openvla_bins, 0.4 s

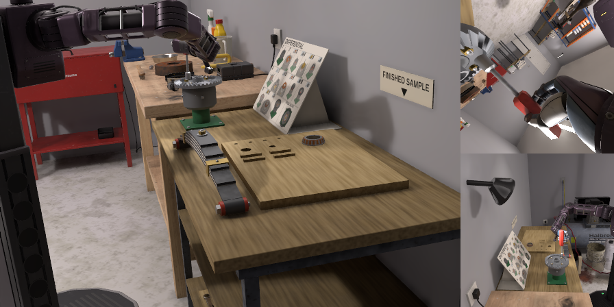R -153 -374 1900, 7 -40 91, -100 3 9, 23, tips 14 20 105, 21 55 106, 5 55 106, -9 36 47, -19 35 43. Base. Camera 514, -7 -95 -31

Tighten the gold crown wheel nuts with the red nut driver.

128 130 128 128 132 125 25 127 128 127 128 128 128 128 128 128 128 128 128 128 128 128 128 128 128
